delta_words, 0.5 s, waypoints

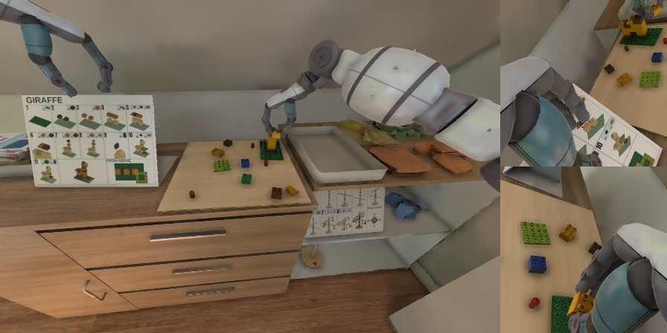R 100 261 571, 0 100 0, -91 0 42, 25, tips 21 34 153, 29 80 154, 6 80 154. L -400 84 446, 0 100 -2, -60 -1 -80, 46, tips 22 -25 153, 29 -91 154, 5 -91 154. Base. Camera 1248, 0 59 80, 100 0 0

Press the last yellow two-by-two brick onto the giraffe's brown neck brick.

R left 7 up 15 away 50 ccw 21 close 15t502528491i500482494m500489496 L right 0 tipaway 0t500500500i500500500m500500500 B500500500
